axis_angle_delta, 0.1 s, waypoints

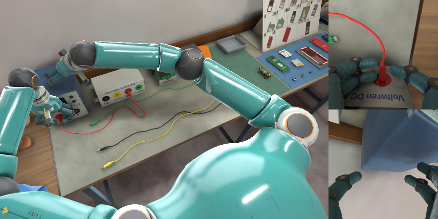R 682 223 1041, 70 32 -64, -41 91 0, 83, tips 0 -46 143, 12 64 144, -12 45 145. L 585 316 900, 4 -2 -100, 14 99 -1, 19, tips 0 19 130, 12 -17 130, -12 -17 130. Base. Camera 48 191 1531, 49 -31 -82, -53 -85 0

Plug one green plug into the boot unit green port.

right position: -2.5 -2.9 0.7; rotation: -0.62 -0.57 -0.54 0.3; gripper: 10.2; thumb: 0.0 -1.2 0.2; index: 0.0 -0.2 0.2; middle: 0.0 1.3 0.1
left position: 0.0 -0.1 0.7; rotation: 0.85 0.26 0.47 0.1; gripper: 2.4; thumb: 0.0 0.2 -0.1; index: 0.0 -0.3 0.1; middle: 0.0 -0.3 0.0
